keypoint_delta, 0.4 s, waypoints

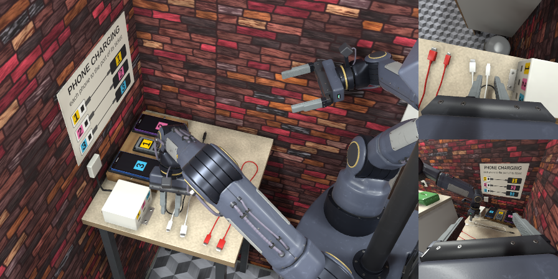R 213 815 928, -96 25 -9, -11 -7 99, 110. L -102 1101 758, -7 94 -33, -98 0 21, 27. Camera 1997, 0 73 68, 100 0 0

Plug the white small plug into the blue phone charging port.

R500500500 L501518486498501501498501499
